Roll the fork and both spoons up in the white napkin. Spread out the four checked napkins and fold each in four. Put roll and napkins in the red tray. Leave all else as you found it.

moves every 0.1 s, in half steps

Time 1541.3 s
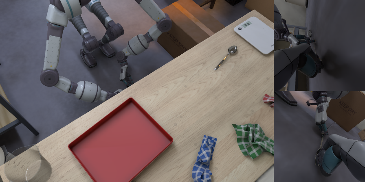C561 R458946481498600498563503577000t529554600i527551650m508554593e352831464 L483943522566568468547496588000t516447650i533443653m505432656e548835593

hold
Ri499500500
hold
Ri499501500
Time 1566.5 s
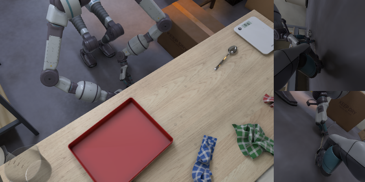C561 R458946482498600498563503577000t530554600i527551650m508554593e352831464 L483943522566568468547496588000t516448650i533443653m505432656e548835593

hold
hold
hold
Ri499501500
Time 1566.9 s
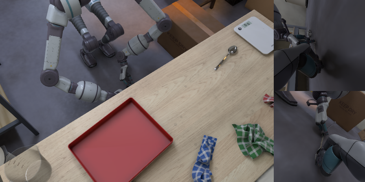C561 R458946481498600498563503577000t530554600i527551650m508554593e352831464 L483943522566568468547496588000t516448650i533443653m505432656e548835593

hold
hold
hold
hold
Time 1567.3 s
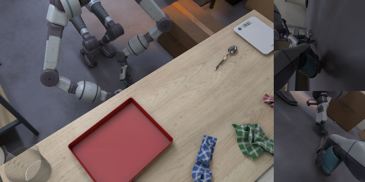C561 R458946482498600498563503577000t530554600i527552650m508554593e352831464 L483943522566568468547496588000t516448650i533443653m505432656e548835593

Ri499500500 Li500499500
hold
Ri500499500
Li501497501
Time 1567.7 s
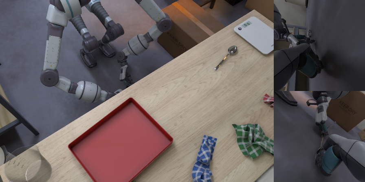C561 R458946482498600498563503577000t530554600i527551650m508554593e352831464 L483943522566568468547496588000t516448650i532444652m505432656e548835593

hold
Ri500499499
hold
hold
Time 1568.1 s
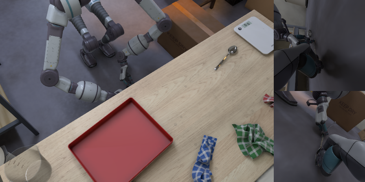C561 R458946482498600498563503577000t530554600i527551650m508554593e353831464 L483943522566568468547496588000t516448650i532444653m505432656e548835593

hold
hold
Ri500498499
Ri500497499
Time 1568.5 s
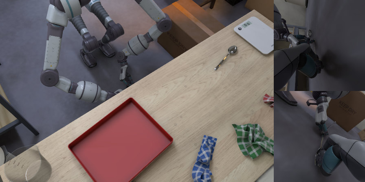C561 R458946482498600498563503577000t530554600i527551649m508554593e353831464 L483943522566568468547496588000t516448650i532444653m505432656e548835593

hold
Ri500497499
hold
Li501497501
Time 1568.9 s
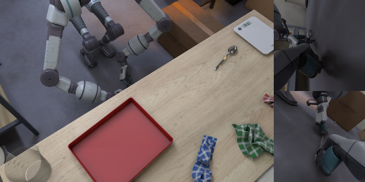C561 R458946482498600498563503577000t530554600i528550650m508554593e353831464 L483943522566568468547496588000t516448650i532444653m505432656e548835593

hold
hold
Lt501500500
hold
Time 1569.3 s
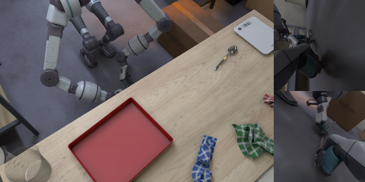C561 R458946482498600498563503577000t530554600i528550650m508554593e352831464 L483943522566568468547496588000t516448650i532444653m505432656e548835593

hold
hold
Ri500498499
hold
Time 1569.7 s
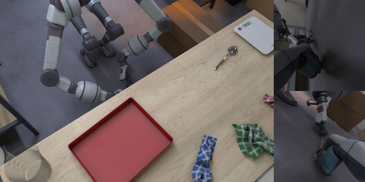C561 R458946482498600498563503577000t530554600i528550650m508554593e352831464 L483943522566568468547496588000t516448650i532444653m505431656e548835593

hold
hold
hold
hold
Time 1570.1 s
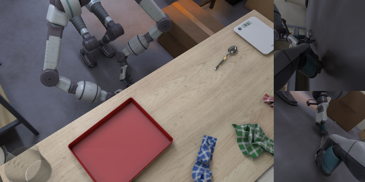C561 R458946482498600498563503577000t530554600i528550650m508554593e352831464 L483943522566568468547496588000t516448650i532444653m505431656e548835593

Ri500499499
hold
hold
hold
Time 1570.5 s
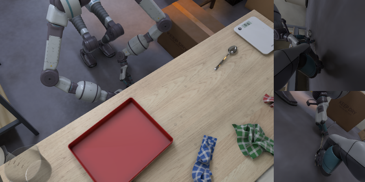C561 R458946482498600498563503577000t530554600i528551649m508554593e353831464 L483943522566568468547496588000t516448650i532444653m505432656e548835593

Ri500498499
Ri500497499
hold
Ri501496499
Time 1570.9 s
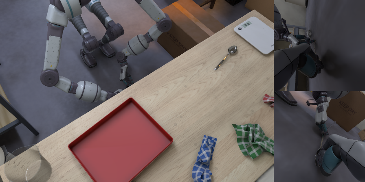C561 R458946482498600498563503577000t530554600i528550649m508554593e353831464 L483943522566568468547496588000t516448650i532444653m505431656e548835593

hold
hold
hold
Ri499497498 Lt502499500
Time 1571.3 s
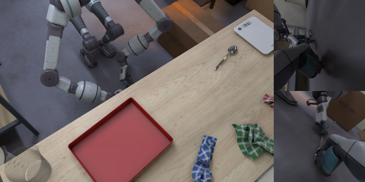C561 R458946481498600498563503577000t529554600i528551650m508554593e353831464 L483943522566568468547496588000t516448650i532444653m505431656e548835593

Ri500495497
Ri499499499
hold
hold
